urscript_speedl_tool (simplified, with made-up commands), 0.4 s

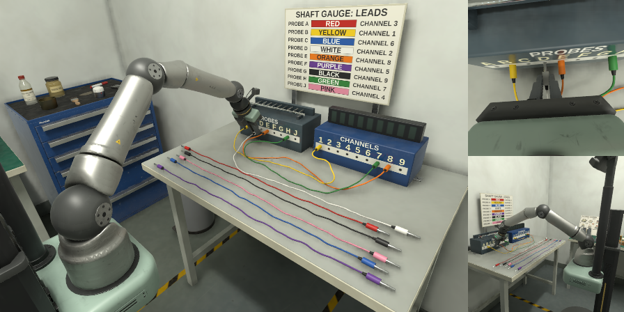R 53 495 1129, 35 87 35, 71 0 -70, 12. Base. Camera 557, -4 47 88, 100 7 0

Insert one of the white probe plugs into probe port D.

speedl(in_tool([0.038, 0.000, 0.023, -0.01, 0.01, 0.00]), a=5)
rq_move(254)
set_base([-0.001, 0.000, 0.000])
